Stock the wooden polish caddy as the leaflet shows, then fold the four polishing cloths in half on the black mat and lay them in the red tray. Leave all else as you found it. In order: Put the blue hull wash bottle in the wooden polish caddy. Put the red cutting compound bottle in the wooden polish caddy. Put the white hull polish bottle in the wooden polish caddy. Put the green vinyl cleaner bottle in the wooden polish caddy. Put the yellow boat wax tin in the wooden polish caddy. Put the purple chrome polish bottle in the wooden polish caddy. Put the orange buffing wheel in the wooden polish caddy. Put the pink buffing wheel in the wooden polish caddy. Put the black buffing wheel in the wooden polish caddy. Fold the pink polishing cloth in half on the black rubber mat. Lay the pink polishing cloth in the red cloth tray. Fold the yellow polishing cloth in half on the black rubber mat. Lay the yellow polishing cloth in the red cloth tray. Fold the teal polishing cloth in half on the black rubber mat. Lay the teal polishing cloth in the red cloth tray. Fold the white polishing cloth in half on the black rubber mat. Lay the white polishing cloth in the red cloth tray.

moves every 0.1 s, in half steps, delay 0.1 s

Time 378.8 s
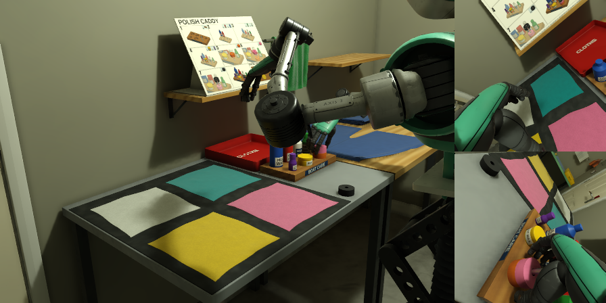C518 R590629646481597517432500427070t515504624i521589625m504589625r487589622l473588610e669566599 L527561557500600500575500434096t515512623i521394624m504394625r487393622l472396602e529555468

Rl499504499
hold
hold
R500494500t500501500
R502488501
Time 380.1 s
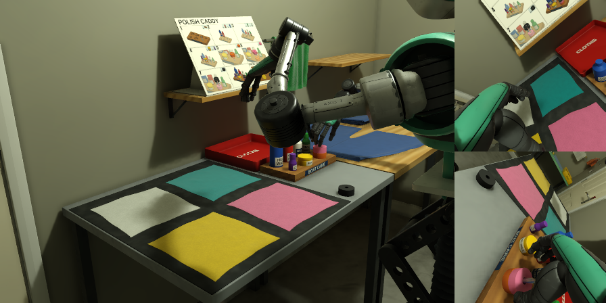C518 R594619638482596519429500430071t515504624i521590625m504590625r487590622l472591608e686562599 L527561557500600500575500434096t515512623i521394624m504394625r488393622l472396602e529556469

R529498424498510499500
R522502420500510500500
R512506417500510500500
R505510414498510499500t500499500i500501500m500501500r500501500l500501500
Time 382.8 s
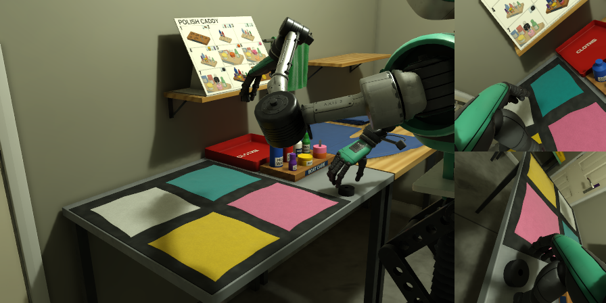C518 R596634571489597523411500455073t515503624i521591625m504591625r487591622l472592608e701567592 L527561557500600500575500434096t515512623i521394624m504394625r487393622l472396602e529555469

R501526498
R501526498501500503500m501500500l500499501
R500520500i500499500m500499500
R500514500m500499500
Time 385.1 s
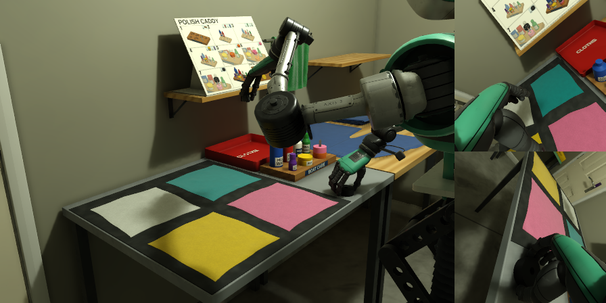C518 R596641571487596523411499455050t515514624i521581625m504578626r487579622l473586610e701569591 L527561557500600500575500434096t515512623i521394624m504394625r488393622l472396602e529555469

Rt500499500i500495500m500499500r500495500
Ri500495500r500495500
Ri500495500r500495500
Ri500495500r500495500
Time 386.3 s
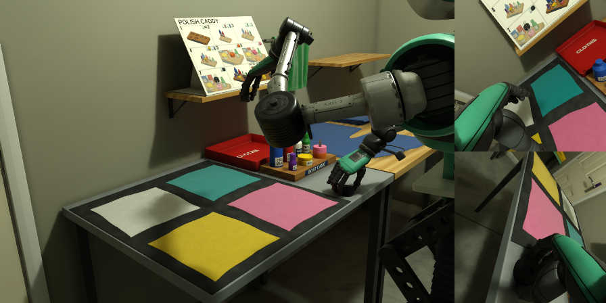C518 R596641571487596523411499455046t515516624i521577625m504576625r487571622l472591609e701569591 L527561557500600500575500434096t515512623i521394624m504394625r487393622l472396602e529555469

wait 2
R502496501
R502488501
R500474500
R499464497
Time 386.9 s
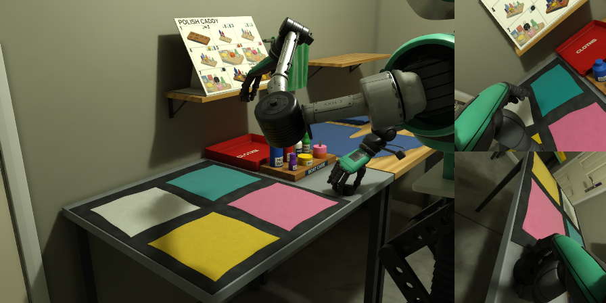C518 R596640571488596523411500455045t515516624i521576625m504576625r487570622l472591609e701568591 L527561557500600500575500434096t515512623i521394624m504394625r488393622l472396602e529555469

R500454500e501474510
R501450505500498500500
R500452519500496500500t500511498
R500458535498492499500
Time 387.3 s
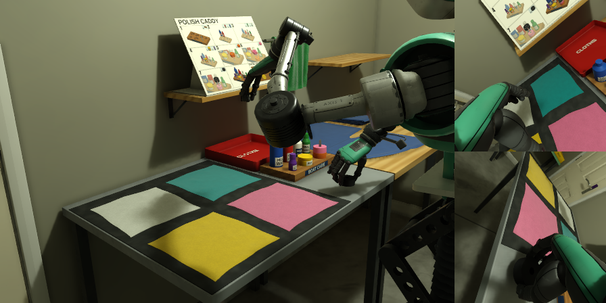C518 R596630572487596523411500454045t515516624i521576625m504575625r487570622l472591609e702562593 L527561557500600500575500434096t515512623i521394624m504394625r488393622l472396602e529555469

R501464557499490497500
R502468571501488498500
R501470580500486500500
R503472585500484500500
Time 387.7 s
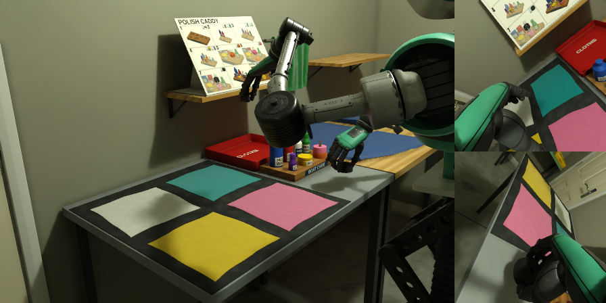C518 R596622585487596523415501447045t515516624i521576625m504576625r487570622l472591609e703556595 L527561557500600500575500434096t515512623i521394624m504394625r487393622l472396602e529555469

R502472587500484500500
R502472587500484500500
R503474585498484499500
R503474585500484500500
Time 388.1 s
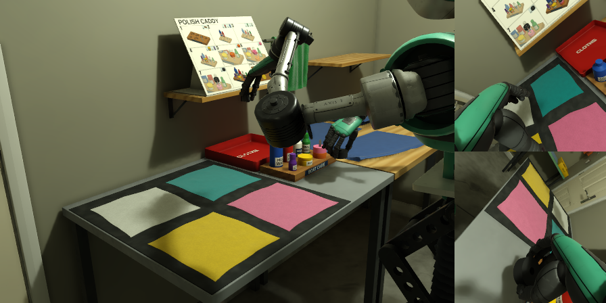C518 R597617603484597521422500438045t515516624i521576625m504576625r487570622l472591609e701554596 L527561557500600500575500434096t515512623i521394624m504394625r488393622l472396602e529555469

R501474584500484500500
R499474583501486498500
R497478580501488498500
R494484573500490500500
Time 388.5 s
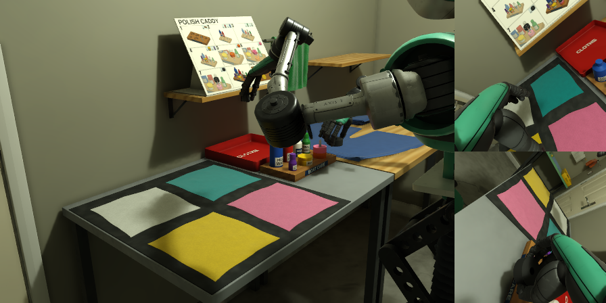C518 R597611622483597518429500430045t515516624i521576625m504576625r487570622l472591609e694557598 L527561557500600500575500434096t515512623i521394624m504394625r488393622l472396602e529555469

R488492563
R482498557503498499500
R480500553
R479502550
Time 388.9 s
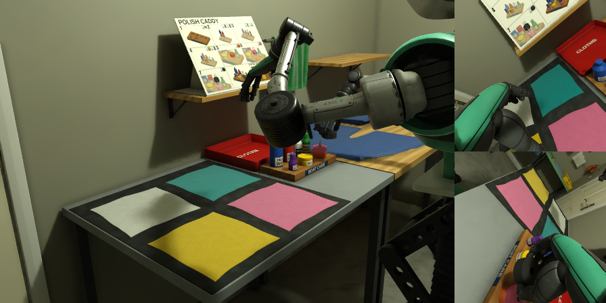C518 R594610635482597518432500427045t515516624i521576625m504576625r487570622l472591609e683560600 L527561557500600500575500434096t515512623i521394624m504394625r487393622l472396602e529555469

R482504545
R484506539
R487510530
R492512521
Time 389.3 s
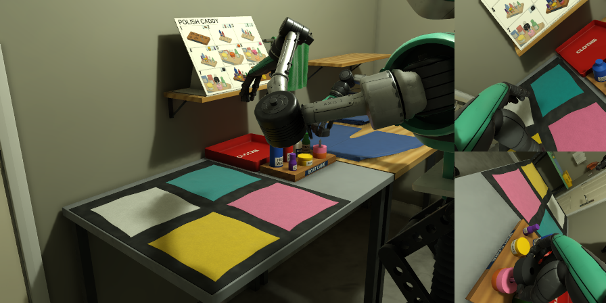C518 R590611644482597518432500427045t515516624i521576625m504576625r487570622l472591609e673561601 L527561557500600500575500434096t515512623i521394624m504394625r487393622l472396602e529555469

R498516511
R499514502
R501512498
R500506500
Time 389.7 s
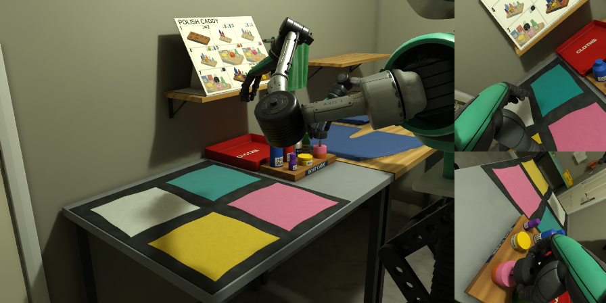C518 R590614646482597518432501427045t515516624i521576625m504576625r487570622l472591609e671562601 L527561557500600500575500434096t515512623i521394624m504394625r488393622l472396602e529555469

R500502500
hold
hold
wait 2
R501502498
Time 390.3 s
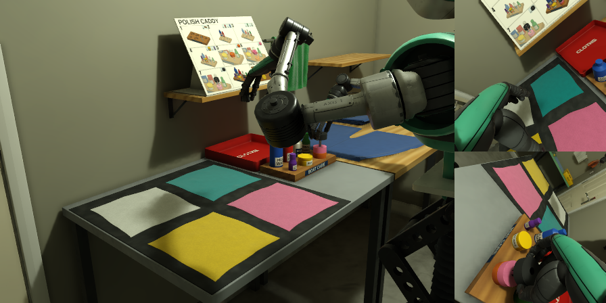C518 R590615646482597518432501427045t515516624i521576625m504576625r487570622l472591609e671562601 L527561557500600500575500434096t515512623i521394624m504394625r488393622l472396602e529555469

R503506499
R502508501
R500510500
R500512500
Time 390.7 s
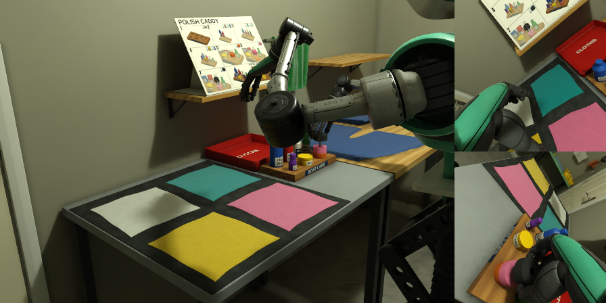C518 R590617646482597518432501427045t515516624i521576625m504576625r487570622l472591609e671562600 L527561557500600500575500434096t515512623i521394624m504394625r487393622l472396602e529555469

R500514500
R500514500
R501516498e499500502
R501518498t499511499m501496499
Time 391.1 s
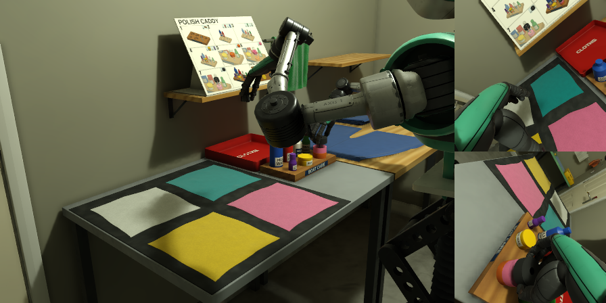C518 R590620646482597518432501427045t515516624i521576625m504576625r487570622l472591609e671563600 L527561557500600500575500434096t515512623i521394624m504394625r488393622l472396602e529555469

R500516500
R500512500
R500506500
hold
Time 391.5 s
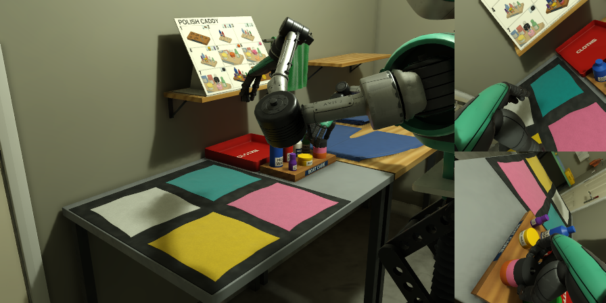C518 R590623646482597518432501427045t514515624i521576625m504576625r487570622l472591609e670564600 L527561557500600500575500434096t515512623i521394624m504394625r488393622l472396602e529555469

hold
hold
Rt501506500i500497500m500498500
Rt501500500i500500501m500499500
Rt500499500i500501500m500501500r500501500l500501500
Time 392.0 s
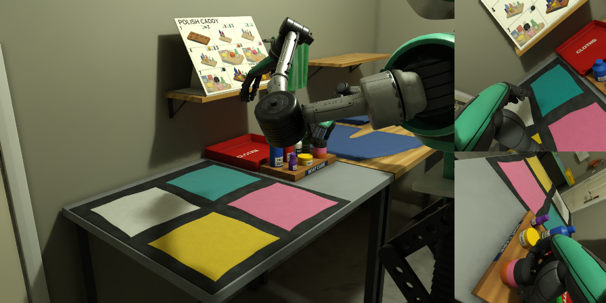C518 R590623646482597518432501427046t514515624i521576625m504576625r487570622l472591609e670564600 L527561557500600500575500434096t515512623i521394624m504394625r488393622l472396602e529555469

Rt500499500i500502500m500502500r500502500l500502499
Rt499498500i500502500m500503500r500503500l500503499
Rt500498500i500503500m500503500r500504500l500504499
Rt500492500i500508500m500509500r500512500l500507497
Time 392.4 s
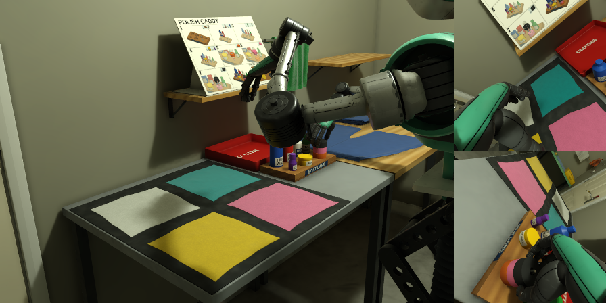C518 R590623646482597518432501427051t514513624i521578626m504578626r487572622l472591609e670564600 L527561557500600500575500434096t515512623i521394624m504394625r488393622l472396602e529555469

Rt501491500i500511500m500511500r500514501l500508497
Rt501493500r500514500
Rl499503499
Rr500504499l500499500
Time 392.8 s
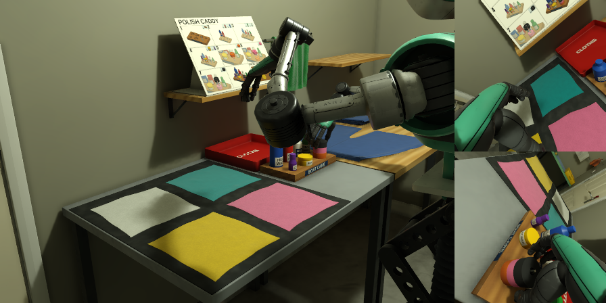C518 R590623646482597518432501427069t515505625i521588626m504588626r487586622l472598605e670564600 L527561557500600500575500434096t515512623i521394624m504394625r487393622l472396602e529555469

Rl500497501
Rl500497502
Rl500499501
Rl500499501
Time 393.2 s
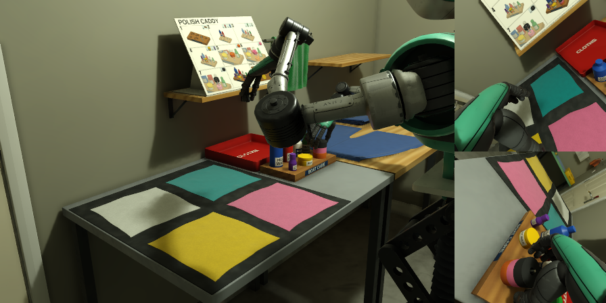C518 R590623646482597518432501427071t515504624i521589626m504589626r487590621l472595607e670564600 L527561557500600500575500434096t515512623i521394624m504394625r488393622l472396602e529555469

Rl500497501
hold
R500496500 Lm500501500r500501500
R500492500 L501502498500502500500
R503484499 L502504497t500498500i500501500r500502500l500502501
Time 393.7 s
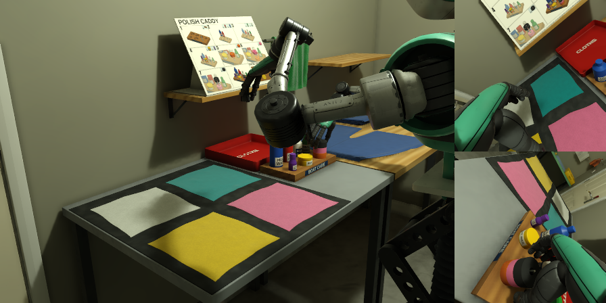C518 R590623646482597518432501427071t515504624i521589626m504589626r487590621l472592608e670564600 L527561557500600500575500434096t515512623i521394624m504394625r488394622l472396602e529555469

R503474499 L504508493500504500500t500492502i500504501m500502500
R502464497 L507510492500506500500t500496501i500504501m500504500r500504500l500503502
R503458495 L507514492500508500500r500503500
R503456490498504499500t500502500m500499500r500499500l500499500 L505514491500510500500t500499500i500503500m500504500r500504500
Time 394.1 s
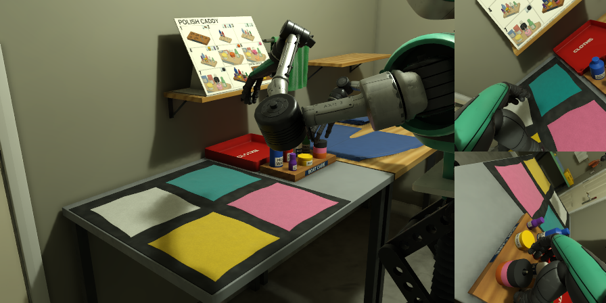C518 R590615646482597518432501427071t515504624i521589626m504589626r487590621l472592608e673562601 L528563555500600500572500430094t515507624i521398625m504398625r488398622l472398604e529557466

R500458481496510500500t500506500i500498500m500498500 L505514491500510500500t500496501i500503501m500501500r500503500l500502501
R500458469496516500500t501500500i500501500m500500499r500498500l500498501 L506514490500508500500t500487502i500506501m500502500r500505500l500504502
R500460458495522497500t500504500i500498500m500498500r500498500 L508514491500508500500t500497500i500503500m500504500
R497460450495526497500t500501500m500498500r500498500l500497501 L506514490500508500500t500495500i500503500m500503500r500504500l500504502
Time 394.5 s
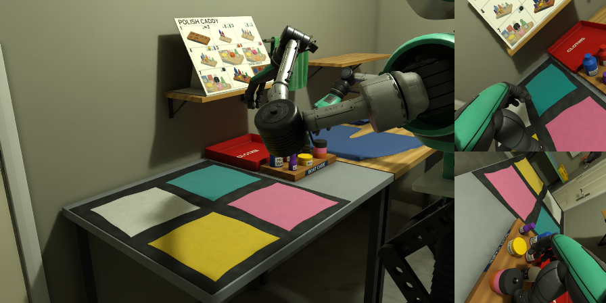C518 R590606640485597517424500435068t515506625i521589626m504588625r487588621l472590609e681559601 L529567554500600500567500426081t515498626i521404626m504401625r488403622l472402606e529559463

R497462447495528497500t500503500i500496500m500496500r500497500 L506514490500508500500t500505499i500498499r500502500l501500500
R496462444492530498500t500503500i500496500m500496500r500496500l500496500e543474498 L507514492501508498500t500499499i500503499m500505500r500505500l500503501
R496462444492532498500i500496500 L505514491501508498500l500503501
R496462444492530498500t500504500i500496500m500496500r500496500l500497500 L506516490500510500500i500505500m500505500r500505500
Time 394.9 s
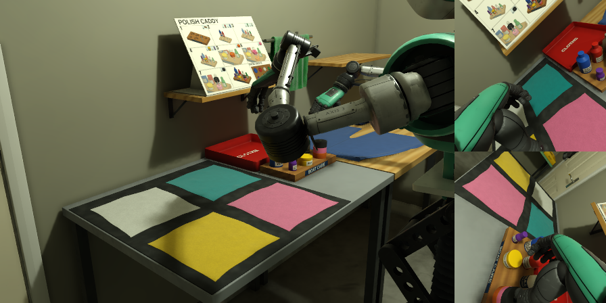C518 R590598628491598516411499454059t515510625i521584626m504584625r487584621l472585609e690554600 L531570552500600500562500422078t515499625i521407625m504406625r488407622l472406607e529561459

R493466445493530496500t500502500i500499500m500499500l500498500 L506516490500510500500t500496500i500504500m500505500l500503501
R489468444492530498500t500507500i500497500m500498500r500497500l500497500 L505514491500508500500t500491501i500506501m500503500r500505500l500505502
R483472446492532498500t500502500i500497500m500498500r500498500 L507514492500508500500t500498500i500503500r500502500
R479476446492532498500t500503500r500497500l500498500 L507514492500508500500t500497500i500505500m500505500r500505500l500505501
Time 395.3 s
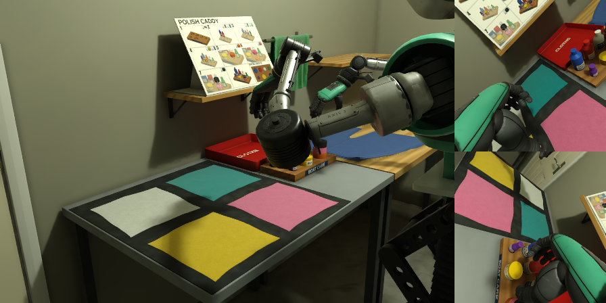C518 R588592616496599513403499475051t515515625i521581626m504581625r487581621l472582609e693552600 L532573550500600500557500418068t515493625i521412626m504410625r488412622l472410609e529563455

R474480445493530500500m500498500 L505514491500508500500t500498499i500504500
R472482446493530500500i500499500m500499500r500498500l500498500 L506514490500508500500i500505500m500505500r500505500l500504500
R472482446493530500500t500506499i500496499m500498499 L508514491500508500500t500496500i500504500m500505500
R470482445493532500500t499500500i500499500m499500500r500498500l500498500 L505514491500508500500t499495500i500505500m500505500r500505500l500504500
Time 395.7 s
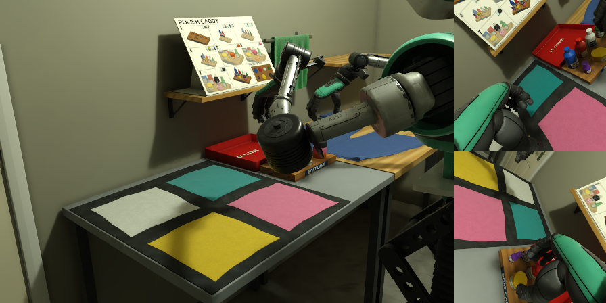C518 R582587604498600508400499497048t515516624i521579625m504579625r487579621l472580609e690552601 L533576548500600500552500415060t516491624i521417625m504416625r488417622l472415609e529564452

R470484445493532500500t500504500i500498500m500498500 L505514491500508500500t499495500m500505500
R469482447493530500500t499500500i500498500r500498500l500499500 L505514491500510500500t500496500i500505500m500505500r500505500l500504500
R472482446493530500500t500502500i500499500m501500500r500498500l500498500 L506516490500510500500t500496500m500504500l500503500
R474484450493530500500t500506499i500497500m500499500r500498500 L505514491501508498500t500496500i500504500m500505500r500504500l500504500
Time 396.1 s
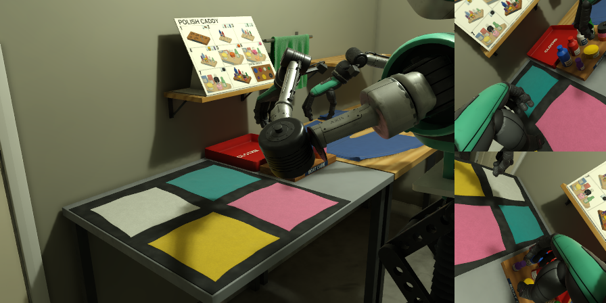C518 R575584592499600503402499520043t515519624i521576625m504578625r487576621l472579609e681555602 L534580546499600500546500411049t515486624i521423625m504422625r488422622l472420609e530566448

R476486455496526500500t500499500i501500500 L507512492500506500500t500496500
R481490465496520500500t500503500i500498500r500499500l500499500 L506508494500504500500t500498500m500501500r500502500l500502500
R488492477497512501500t500498500m500498500 L502506497500504500500t501492499i500505499m500502499
R494496487497506501500t500501500m500499500 L501502498t500499500i500501500m500501500
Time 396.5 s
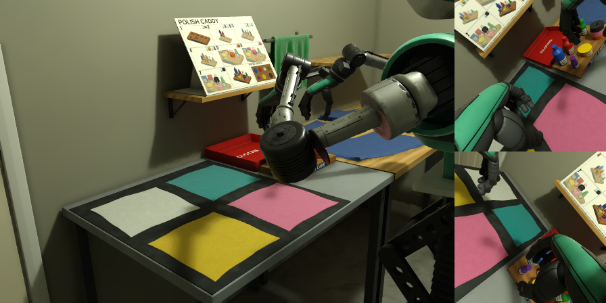C518 R571582585500600500406499535040t515521624i521575625m504577625r488575621l472577609e673556602 L535582545500600500542500409041t515481624i521426625m504425625r488425622l472423609e530566445

R497498493t500505499i500497500m500498500 Lt500497500i500502500
Rt500499500i500499500m500498500 Lt500502501i500498501
Ri500501500 Lt500501500i500499500
Ri500501500 L500500500
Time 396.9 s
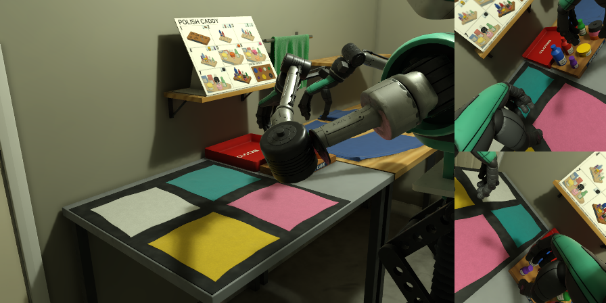C518 R571581584499600499407500536036t515522624i521573625m504575625r488575621l472577609e672556602 L535582545500600500542500409039t515480624i521427626m504426625r488425622l472423609e530566445

Ri500501500 B498502500
B491508499
B482516498
B475524496
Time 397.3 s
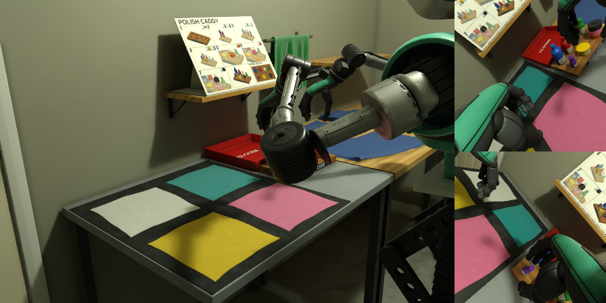C518 R571582581500600499407500536039t515520624i521574625m504574625r488575621l472577609e673556597 L536582542500600499542500409040t515480624i521426625m504426625r488425622l472423609e531566441

B470529496
B468530496
B469528497
B475524497
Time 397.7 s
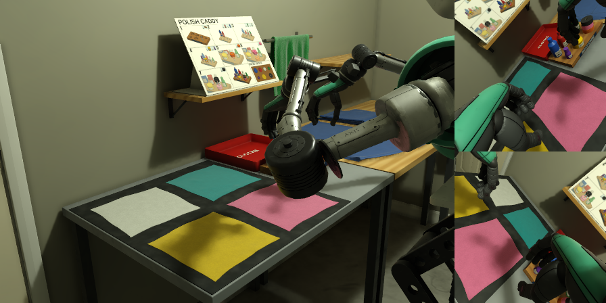C518 R574581561499600500407500537039t515520624i521574625m504574625r488575621l472577609e676556579 L538582523500600501541501409040t515480624i521426625m504426625r488425622l472423609e532566424

B482517497
B491508498
hold
hold
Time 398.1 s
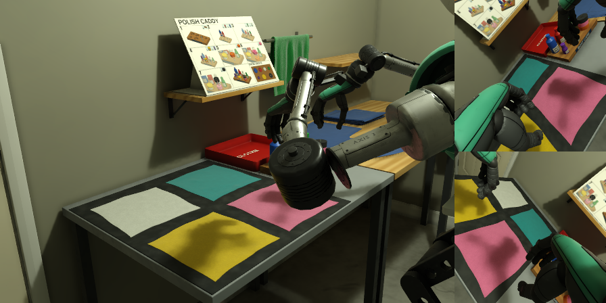C518 R575581555499600500407499537039t515520624i521574625m504574625r488575621l472577609e677556572 L539582516500600501540501409040t515480624i521426625m504426625r488425622l472423609e532566418

hold
hold
hold
hold
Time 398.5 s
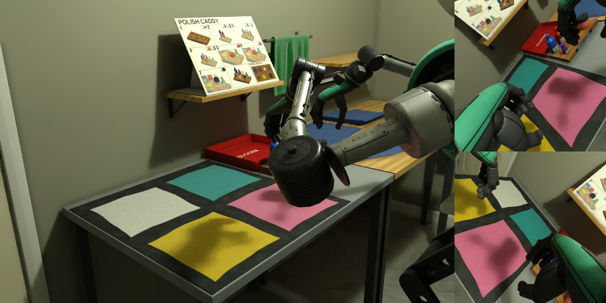C518 R575581556499600499407500537039t515520624i521574625m504574625r488575621l472577609e677556572 L539582517500600500540500409040t515480624i521426625m504426625r488425622l472423609e532566418

hold
hold
R499502502 L499502502
R500510500e497520498 L500510500e501516503
